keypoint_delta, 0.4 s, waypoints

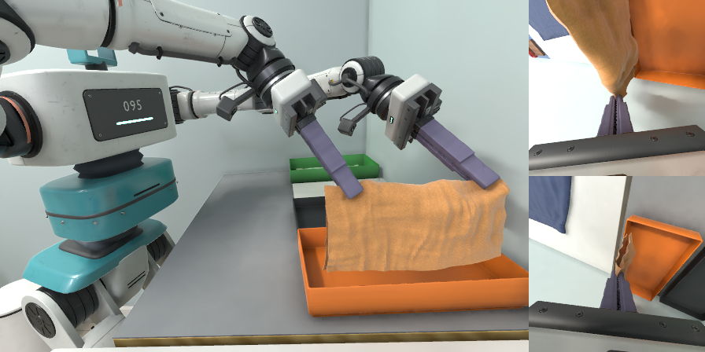R 111 139 367, 49 81 -31, 4 34 94, 3. L 295 141 364, 44 61 -66, 24 63 74, 2. Base. Camera 330, -2 29 96, 100 9 0

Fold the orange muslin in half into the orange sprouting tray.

R500560510500498496500502504 L500560510499497497501503503 B500500500
